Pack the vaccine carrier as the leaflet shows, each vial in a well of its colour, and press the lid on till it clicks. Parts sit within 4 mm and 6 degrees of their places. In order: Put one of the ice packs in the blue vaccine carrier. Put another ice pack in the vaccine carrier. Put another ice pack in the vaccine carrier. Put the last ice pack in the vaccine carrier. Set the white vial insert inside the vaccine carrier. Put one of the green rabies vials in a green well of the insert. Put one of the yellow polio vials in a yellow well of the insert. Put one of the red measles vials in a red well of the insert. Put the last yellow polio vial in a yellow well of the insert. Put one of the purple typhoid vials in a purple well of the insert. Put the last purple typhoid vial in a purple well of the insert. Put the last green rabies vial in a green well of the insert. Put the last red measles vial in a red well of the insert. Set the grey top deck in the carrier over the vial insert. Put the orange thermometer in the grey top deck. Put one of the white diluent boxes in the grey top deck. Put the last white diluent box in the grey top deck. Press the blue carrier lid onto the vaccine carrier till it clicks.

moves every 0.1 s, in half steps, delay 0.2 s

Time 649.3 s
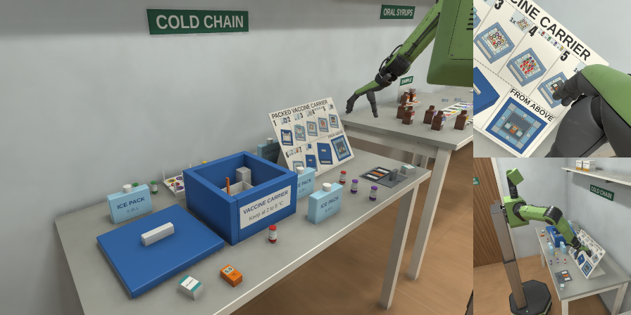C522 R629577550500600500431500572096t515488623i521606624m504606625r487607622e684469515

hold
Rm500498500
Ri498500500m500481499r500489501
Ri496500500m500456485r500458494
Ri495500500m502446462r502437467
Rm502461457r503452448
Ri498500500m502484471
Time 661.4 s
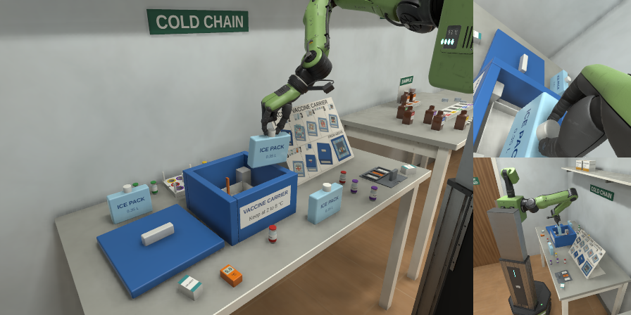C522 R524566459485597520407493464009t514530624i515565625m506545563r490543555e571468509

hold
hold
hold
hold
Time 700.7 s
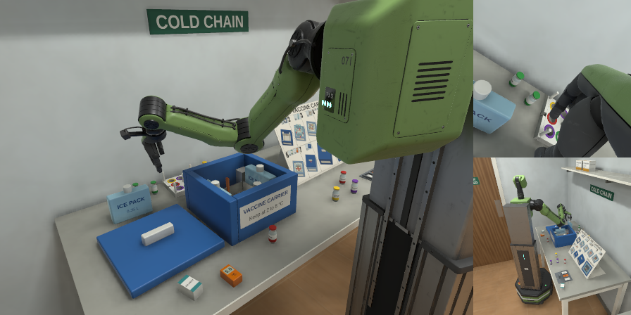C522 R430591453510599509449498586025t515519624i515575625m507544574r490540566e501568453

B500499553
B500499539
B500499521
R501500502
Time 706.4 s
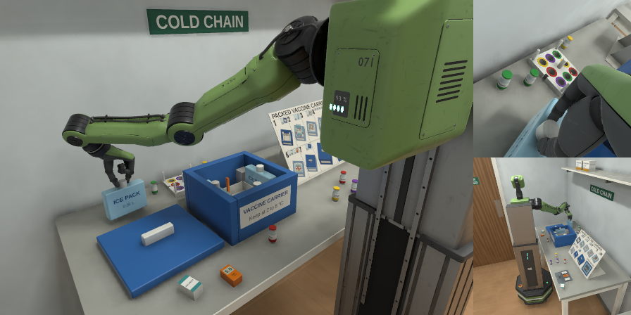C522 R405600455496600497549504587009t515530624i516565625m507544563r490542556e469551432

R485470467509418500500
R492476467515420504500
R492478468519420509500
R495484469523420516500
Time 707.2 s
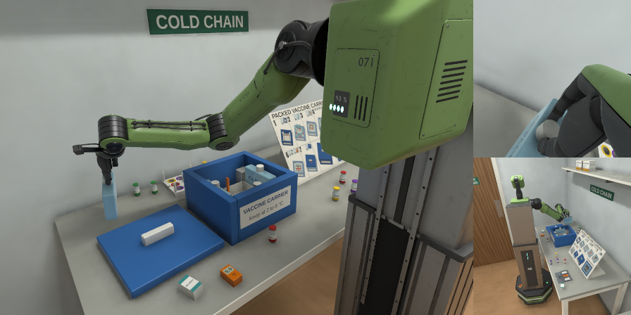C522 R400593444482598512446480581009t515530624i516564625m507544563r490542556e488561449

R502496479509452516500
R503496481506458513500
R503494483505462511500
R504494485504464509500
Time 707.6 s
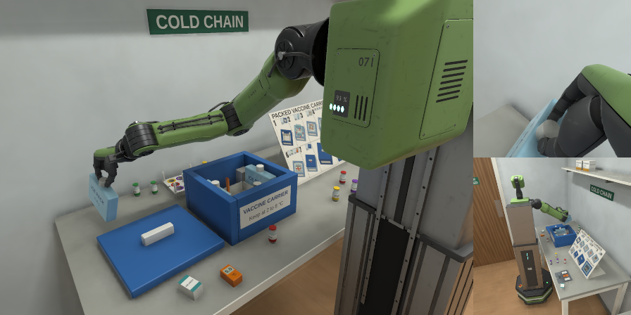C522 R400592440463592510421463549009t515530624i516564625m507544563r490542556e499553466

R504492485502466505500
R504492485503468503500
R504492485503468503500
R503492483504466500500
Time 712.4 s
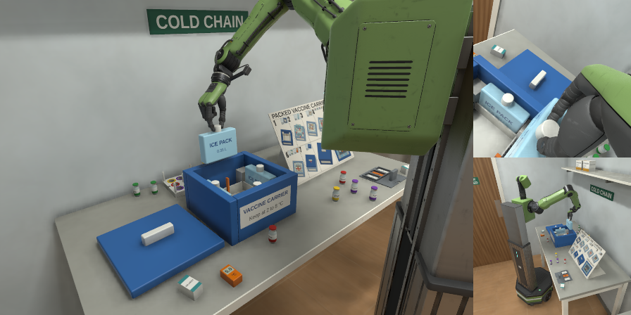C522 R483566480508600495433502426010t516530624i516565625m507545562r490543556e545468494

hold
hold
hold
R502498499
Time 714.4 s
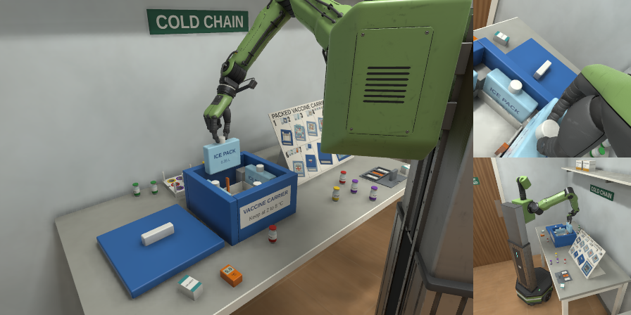C522 R485577479505600500434504425010t516530624i516565625m507545562r490543556e544473496

R497554499500500500500e497548499
R497548497e497546499
R497542497e499544498
R497544499e500544500
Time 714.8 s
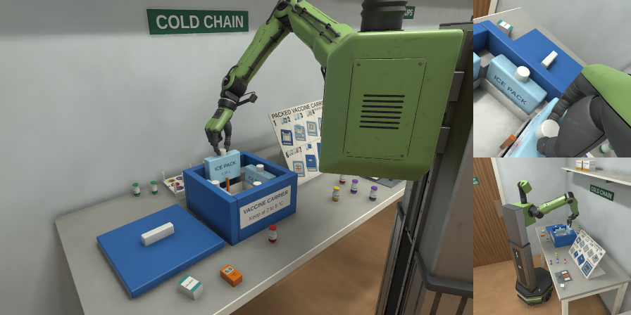C522 R485589479505600501433504426010t516530624i516565625m507545562r490543556e544485496

R497546499e500546500
R497542499e500544500
R497530499e501538497
R497514499e501520497
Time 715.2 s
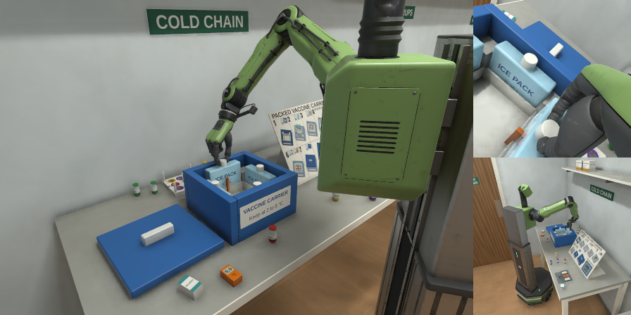C522 R485598479505600501433504426010t516530624i516565625m507545562r490543556e544493496

hold
hold
Rt501520493i502481494
hold
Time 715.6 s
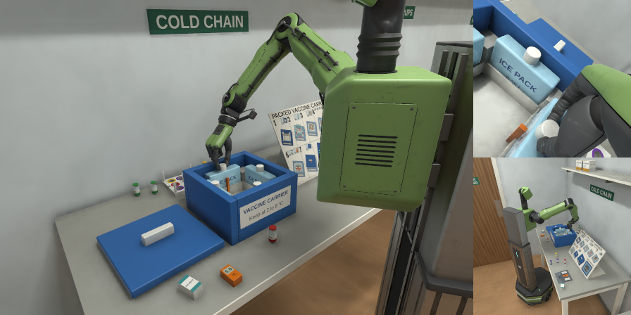C522 R485601479505600500434504425010t516530625i516565625m507545562r490543556e544498496

R502500499t501517494i502484495
R499502498t501507498i501493498
R499502498t501499500i501500500
Rt501498500i501502500
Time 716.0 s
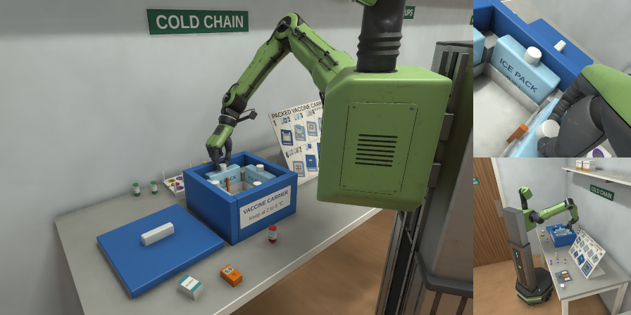C522 R485601479505600500433503425010t516530624i515565625m507545562r490543556e544498496

Rt500498500i500503500
Rt500497500i500504500
Rt499495500i500505500m500499504r500498504
R500492500i500502500m500498507r500497506
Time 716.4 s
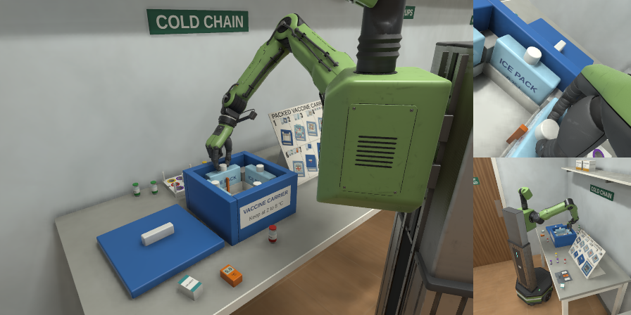C522 R485601479505600500434504425015t516526624i515568625m507545562r490543556e544498496

R500480500496496500500i499501500m500498508r500497507
R500466500493490499500t499491500i499509500m499500506r500499505
R500456500492484497500t500483500i500517500m499501505r500500504
R499456503494484496500t499484500i500516500
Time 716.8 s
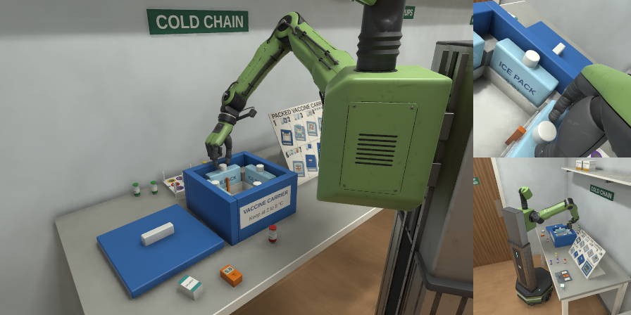C522 R485598479505600498435502424020t516522624i515571625m507543570r490540563e544497495

R500468500497488497500t500490500m500500502
R502482499497492499500
hold
hold
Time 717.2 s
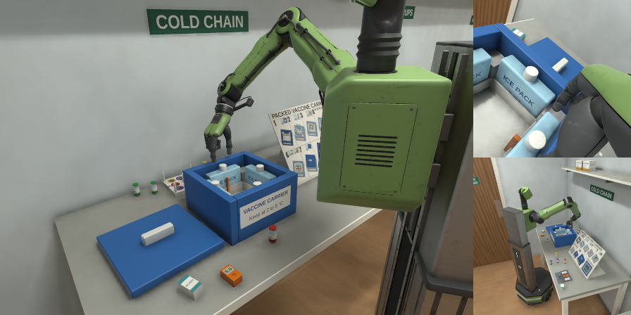C522 R485590479508600495443500418046t515505625i515589626m506543574r490540566e544494494

hold
hold
B500500506
B500500519
B500500536
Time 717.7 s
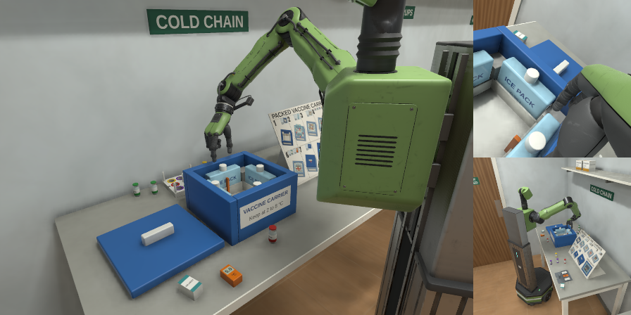C522 R485590479508600495444500417047t515504625i515589626m506543574r490540566e544494494

R497500497 B500500551
B500500563
B500500570
B500500574
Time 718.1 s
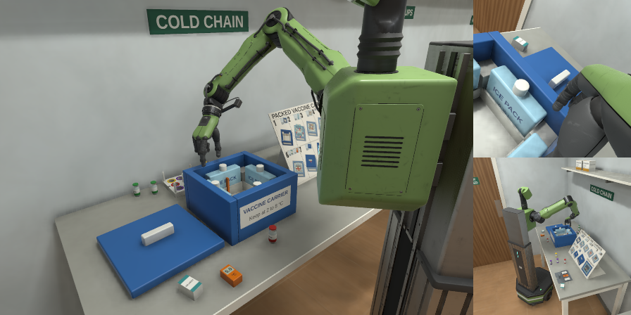C522 R472590466508600496455500411047t515504625i515589626m506543574r490540566e529494489

B500500573
B500500569
B500500560
B500500548
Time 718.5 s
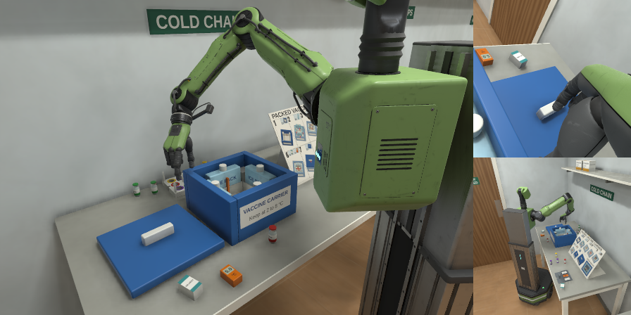C522 R457590446509600498473500404047t515504625i515589626m506543574r490540566e511494481

B500500533
B500500517
R501500502
hold
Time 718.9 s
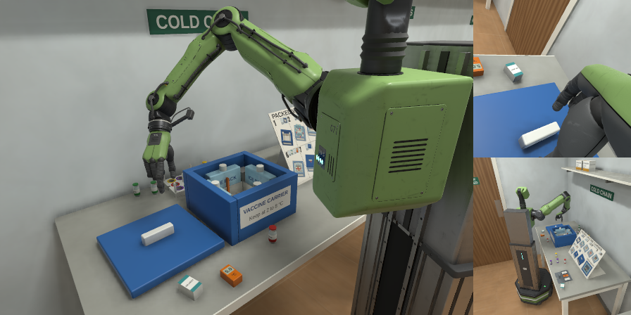C522 R448590430509600499485500401047t515504625i515589626m506543574r490540566e496494470

hold
hold
hold
R496504511498504501500
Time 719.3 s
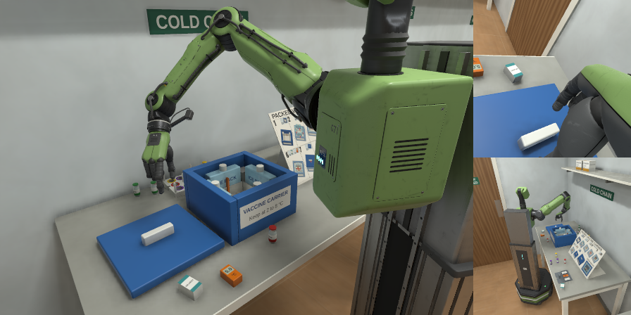C522 R449590431509600499485500401047t515504625i515589626m506543574r490540566e496494470

R490512526497508499500
R483520549495512498500
R478526569493518499500
R478530582493522499500
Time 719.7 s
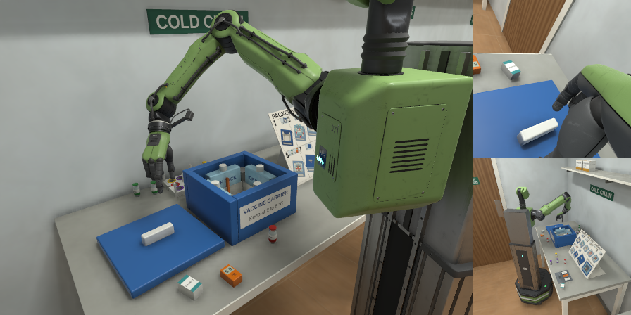C522 R447592436510599496480498402047t515504625i515589626m506543574r490540566e496498473

R480532588495524498500
R482532591499528498500
R482532596500530500500
R485532603502534499500
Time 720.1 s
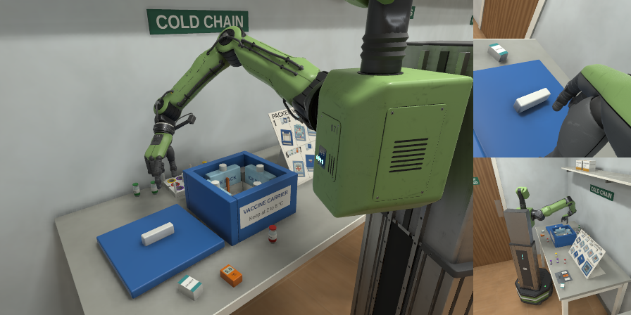C522 R443598451509599491466494406047t515504625i515589626m506543574r490540566e499506479

R489530608504538498500
R491528612505542498500
R493526617506544499500
R497524620508548499500
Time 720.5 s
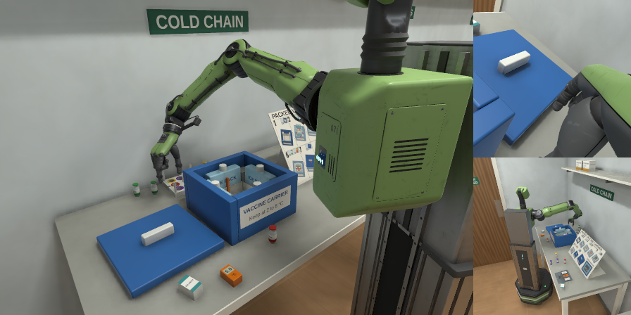C522 R440605476508599489440496420047t515504625i515589626m506543574r490540566e505517487

R502522622510550498500
R505514614509548496500
R507508600507542497500
R505504570506530499500
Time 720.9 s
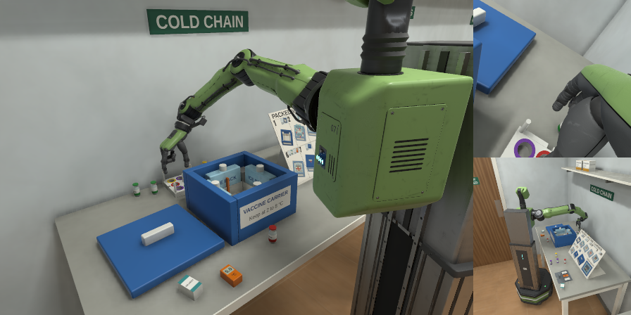C522 R441609501506599492416501446047t515504625i515589626m506543574r490540566e510523491

R504502544506518499500
R500500520504508498500
hold
hold
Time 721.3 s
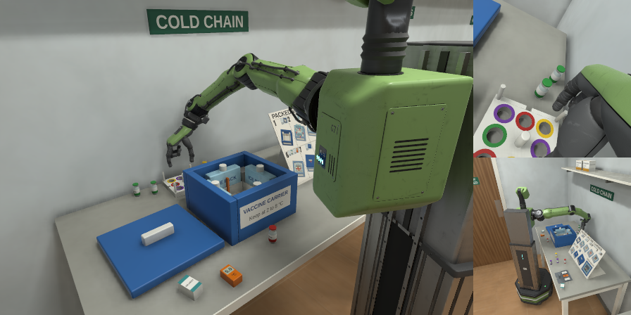C522 R442610512506600494409503459047t515504625i515589626m506543574r490540566e511525492

R500500500
R500502500
R498516496503504503500
R497534493508508503500
R497554493513514505500
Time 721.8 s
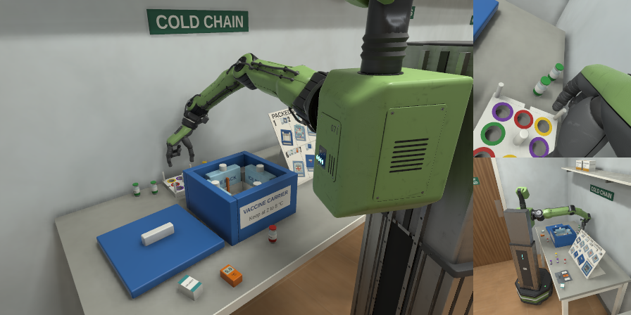C522 R442610512506600495409504460047t515504625i515589626m506543574r490540566e511525492

R498566495519520507500
R499566494523524507500
R499556494523526507500
R500542496520524504500
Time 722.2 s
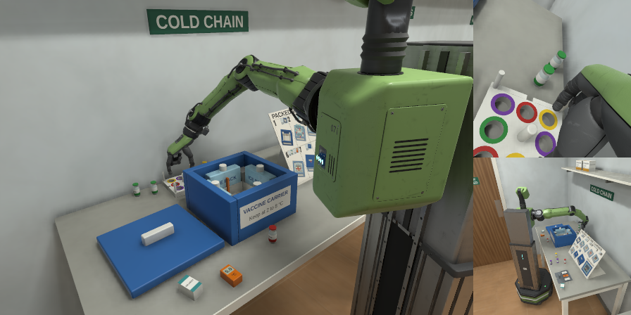C522 R441622511502600505404504471047t515504625i515589626m506543574r490540566e512527493

R501530497516518502500t500503500i500497500
R499516498511510500500t500504500i500496500
R499508498504506500500t500504500i500496500
R500504500502502499500t500503500i500496500
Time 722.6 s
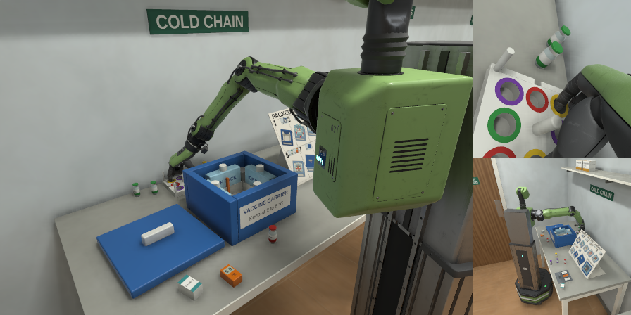C522 R441630511502598518401504486044t515506625i515587626m506543574r490540566e510527492

Rt500503500i500495500
R501504502499500498500t500498500
Ri501495500
Ri501495500
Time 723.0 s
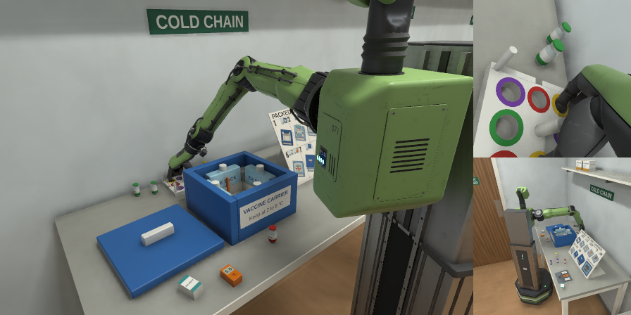C522 R441630511502598519401504488042t515507625i514585625m506543574r490540566e510527491

Ri501495500
Rt500499500i500495500
Ri500494500
hold
Rt500499500i501495500
Ri501495500
Ri501495500
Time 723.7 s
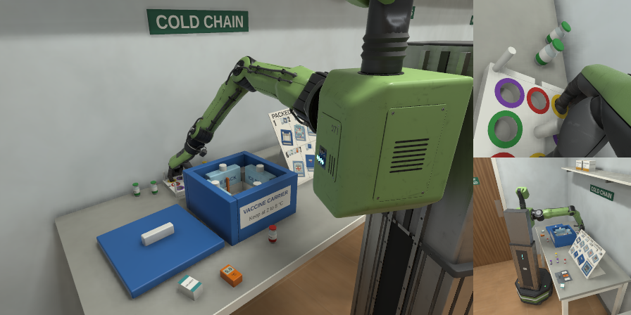C522 R441630511502598519401504488041t515505625i514580625m506543574r490540566e510527491

Rt500499500i501495500
hold
Ri501495500
hold
Ri501500500
Rt500507500i501494499m500500499
Rt501515500i502486498m500500497r500500497
Rt501521499i502479497
Rm500500497r500500497
Rt502521498i503479496m500500497r500500497
